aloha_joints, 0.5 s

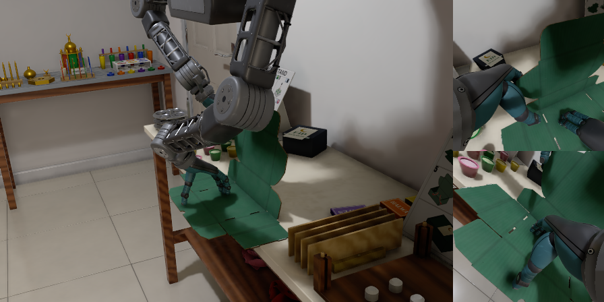R joints -22 14 -93 80 -63 -74 105, -67 39 814, 0 0 -100, 98 19 0, 96, tips 15 -18 120, 21 111 121, 4 112 122, -12 112 118. L joints -38 65 -58 130 -52 -36 116, 59 136 945, -16 -44 -88, -99 11 13, 70, tips 15 -4 124, 21 -89 125, 4 -88 126, -12 -89 122. Torso joints 590. Base. Camera -488 -1181 1427, 35 87 -35, 92 -40 -5
[-0.665, 1.141, -1.013, 2.267, -0.912, -0.631, 2.027, 0.73, 0.015, -0.004, 0.124, 0.021, -0.089, 0.125, 0.004, -0.088, 0.126, -0.012, -0.089, 0.122, -0.388, 0.252, -1.621, 1.388, -1.104, -1.291, 1.828, 1.00, 0.015, -0.018, 0.120, 0.021, 0.111, 0.121, 0.004, 0.112, 0.122, -0.012, 0.112, 0.118, 0.590, 0.000, 0.000, 0.000]

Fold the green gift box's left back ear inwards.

[-0.283, 1.173, -1.152, 2.108, -0.209, -0.521, 1.478, 0.73, 0.015, -0.004, 0.124, 0.021, -0.089, 0.125, 0.004, -0.089, 0.125, -0.012, -0.089, 0.122, -0.382, 0.255, -1.609, 1.390, -1.063, -1.263, 1.807, 1.00, 0.015, -0.018, 0.120, 0.021, 0.111, 0.121, 0.006, 0.109, 0.124, -0.013, 0.112, 0.118, 0.590, 0.000, 0.000, 0.000]
